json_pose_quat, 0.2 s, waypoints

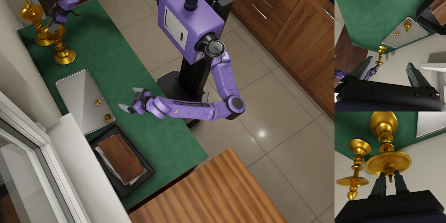R 658 -353 243, 62 -15 -77, 24 97 0, 26. L 534 215 259, 29 -76 -58, 93 36 0, 93. Base. Camera 752 721 1335, -28 -30 -91, -83 56 7
{"right": {"position": [0.658, -0.353, 0.243], "rotation": [0.339, 0.113, 0.933, -0.040], "gripper": 0.026}, "left": {"position": [0.534, 0.215, 0.259], "rotation": [0.378, 0.502, 0.733, -0.261], "gripper": 0.093}, "base": [0.000, 0.000, 0.000]}

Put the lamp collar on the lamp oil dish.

{"right": {"position": [0.659, -0.353, 0.232], "gripper": 0.015}}
